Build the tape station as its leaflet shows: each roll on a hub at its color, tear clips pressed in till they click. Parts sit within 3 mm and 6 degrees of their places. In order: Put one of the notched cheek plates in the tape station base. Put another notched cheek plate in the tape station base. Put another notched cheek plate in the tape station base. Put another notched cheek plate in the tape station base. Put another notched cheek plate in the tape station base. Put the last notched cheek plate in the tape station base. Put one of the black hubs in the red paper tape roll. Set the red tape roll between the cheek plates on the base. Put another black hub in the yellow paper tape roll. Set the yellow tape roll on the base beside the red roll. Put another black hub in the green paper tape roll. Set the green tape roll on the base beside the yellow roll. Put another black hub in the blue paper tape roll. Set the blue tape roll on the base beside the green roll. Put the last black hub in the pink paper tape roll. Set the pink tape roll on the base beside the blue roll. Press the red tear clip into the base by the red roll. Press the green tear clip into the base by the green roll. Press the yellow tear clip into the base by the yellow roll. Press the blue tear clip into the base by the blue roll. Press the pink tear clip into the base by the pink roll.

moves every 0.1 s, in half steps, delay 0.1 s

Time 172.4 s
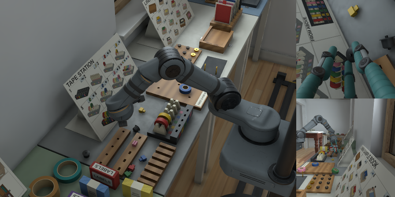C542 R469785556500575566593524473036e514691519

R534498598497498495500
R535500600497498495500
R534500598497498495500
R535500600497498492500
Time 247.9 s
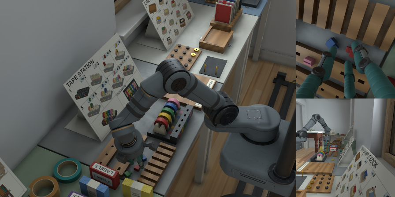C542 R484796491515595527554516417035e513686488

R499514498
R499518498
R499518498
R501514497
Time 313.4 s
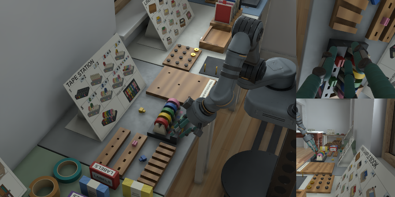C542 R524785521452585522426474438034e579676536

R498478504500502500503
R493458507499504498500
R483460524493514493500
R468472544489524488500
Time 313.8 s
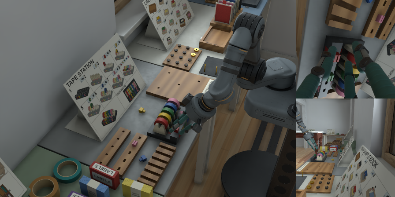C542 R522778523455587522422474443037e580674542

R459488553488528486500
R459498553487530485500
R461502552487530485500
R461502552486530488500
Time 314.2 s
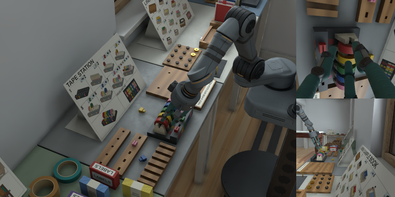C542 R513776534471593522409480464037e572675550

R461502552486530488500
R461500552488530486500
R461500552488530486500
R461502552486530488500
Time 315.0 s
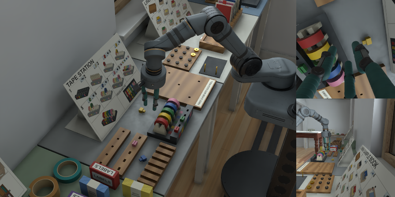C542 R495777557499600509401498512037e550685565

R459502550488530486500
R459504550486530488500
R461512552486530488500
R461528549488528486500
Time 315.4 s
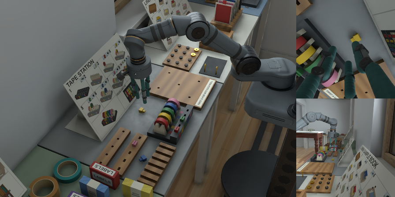C542 R487778568511599497407511534037e537698575

R469560536490522490500
R480582524494514495500
R489574512497508499500
R495554503
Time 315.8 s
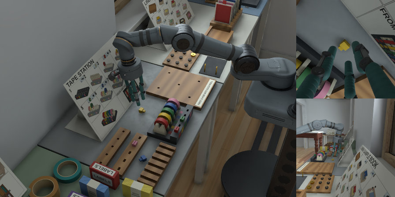C542 R482792574517598490413520544037e528713582

R497528499501500502500
hold
R499500498
hold
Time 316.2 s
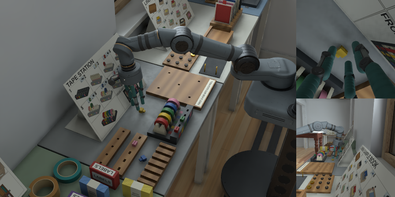C542 R482796574516598490412519545037e528714581

hold
R498506501
R498514501499500498500
R498518501
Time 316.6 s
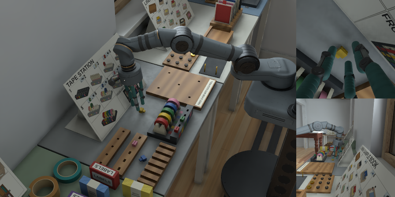C542 R482797574517598490413519544037e527716582

R500520500
R502516499
R503510498
hold
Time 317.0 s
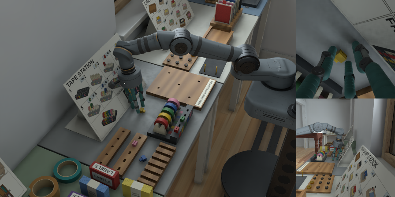C542 R482801574517598490413520544037e527717582

hold
hold
R500500500500500500482
hold
hold
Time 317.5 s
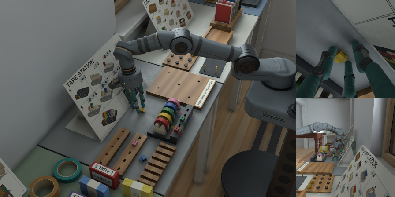C542 R482801574517598490413520544034e527716581

hold
hold
hold
hold
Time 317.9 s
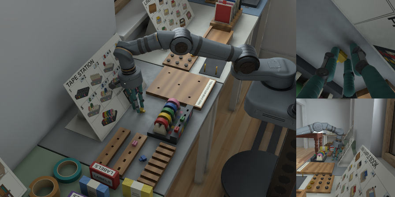C542 R482801574517598490413520544026e527716581

hold
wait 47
R501476502500498500474
R501450502499496503500
R508432502495492506500
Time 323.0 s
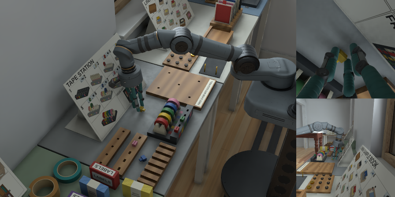C542 R482795574516598490412519543026e528713582

R517430503489486508500
R521452505484480511500
R523480506481476515500
R525496505480474516500
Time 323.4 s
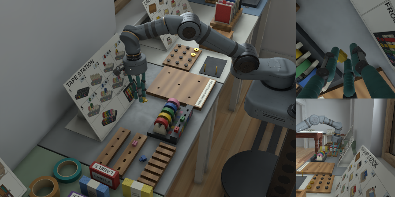C542 R487785575507598479404512525026e537698586

R525498505480474516500
R523498506480474516500
R522498504481474515500
R524498503481476515500
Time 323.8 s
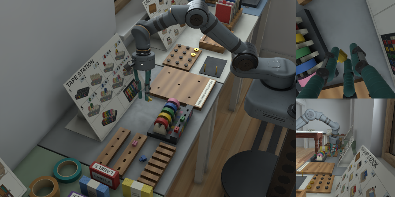C542 R491785576501595468400503507026e544690593

R525500505480476516500
R525498505480474516500
R525498505480474516500
R525498505480474516500
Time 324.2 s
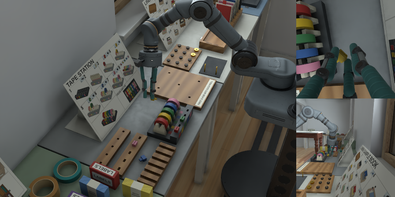C542 R497784577496589454401489488026e548687601

R525500505480474516500
R525500505480474516500
R525498505480474516500
R525498505480474516500
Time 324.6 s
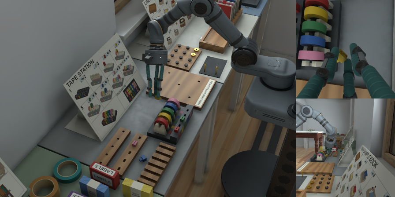C542 R502784578495580440408474472026e550688609

R528498505480474516500
R527498503480474516500
R525498505480474516500
R525498505480474516500
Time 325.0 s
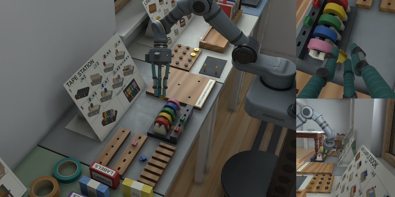C542 R509784579499568427421455459026e549692617

R526498506480474516500
R528498505480474516500
R526498506480476516500
R526498506480476516500
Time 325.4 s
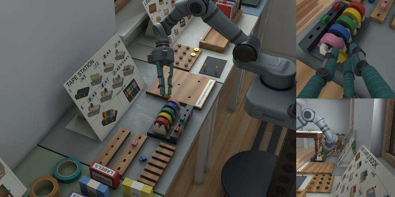C542 R514783580505558419434441453026e548698624

R528498505480474516500
R526498506480474516500
R526500506480474516500
R526498506480474516500
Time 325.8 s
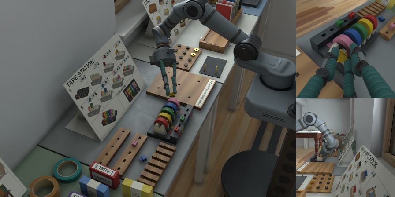C542 R520783582516545412455424453026e545705630

R526498506480476516500
R528498505481476518500
R528498505481474518500
R526498506481474515500
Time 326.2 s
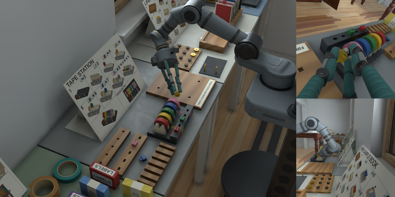C542 R526782583526536411473414457026e544713633

R526500506481474515500
R527500508480474516500
R527498508480474516500
R529498507480474516500
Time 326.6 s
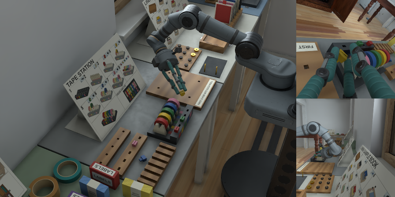C542 R532782585542527413494405468026e541720633

R529502507480474516500
R526512506480474516500
R523522506481478515500
R517536503490486510500
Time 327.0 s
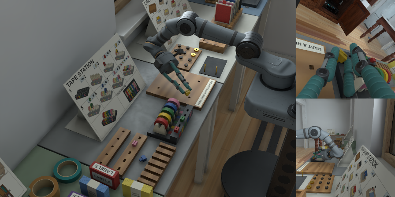C542 R538784586553521418509402481026e539729632

R508542502495494503500
R501528502
R498510501501500502500
R500500500
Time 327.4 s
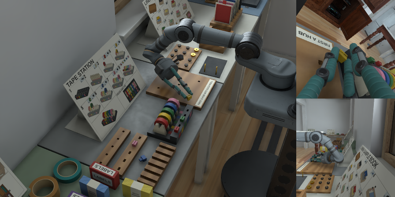C542 R538790587555520419511402484026e538735632

hold
hold
hold
hold
hold
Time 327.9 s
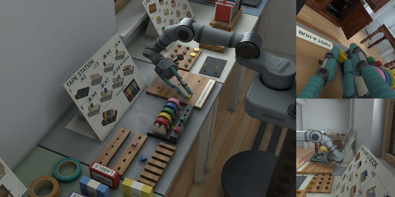C542 R539790587555520419512402483026e538734632

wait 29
R500506500
R500512500501498497500
R500512500
R500510500
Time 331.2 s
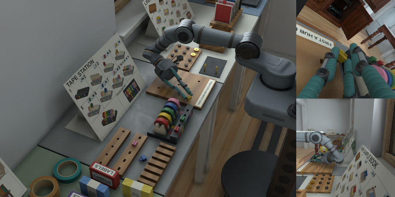C542 R539792587556520419511402483026e537737631

hold
hold
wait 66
R500496500500500500516
R500492500
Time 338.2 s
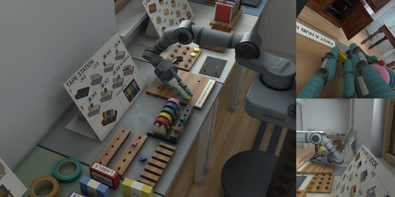C542 R539792587556520419511402483027e537737631

hold
R502496499
R502480499
R500464500501498502489
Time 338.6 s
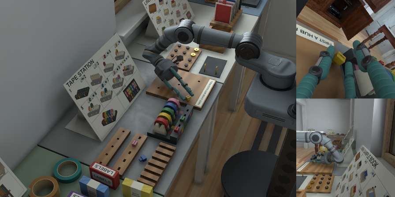C542 R539791586556520419511402483042e538734631

R500466500502492506500
R502478499501482509500
R505490497502474513500
R505498497503470518500
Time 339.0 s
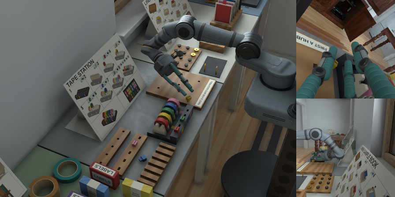C542 R539785586561524425518403483031e536729627

R506502498503468518500
R506504498503468518500
R505502497503468518500
R503502498503468518500
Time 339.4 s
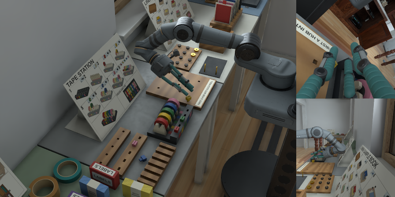C542 R540785586573535442535407487031e534725617

R503502498503468518500
R504502499504468519500
R504502499504468519500
R503502501504468517500
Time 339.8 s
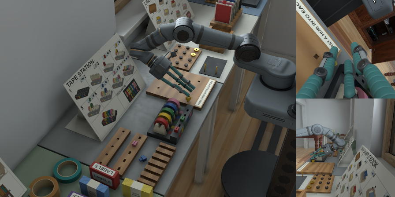C542 R541785586579548461550414496031e533719608

R502502499504468517500
R502502499504468519500
R502502499504468519500
R502502499503468518500e523474467
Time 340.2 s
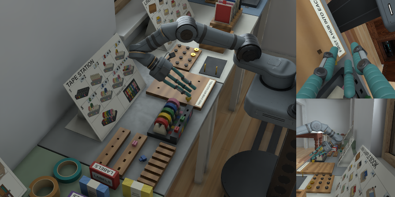C542 R542786585578560483562422507031e536712599

R501502497503468518500
R500502500504468519500
R500500500504470519500
R499500498503470518500
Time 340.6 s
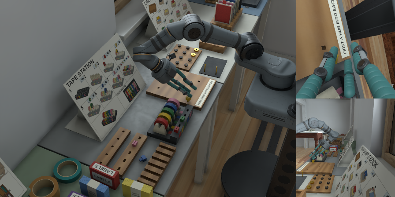C542 R542786585570571503569431522031e542705592

R499502498503468518500
R501502497504468519500
R501500497504470519500
R499500498504470517500
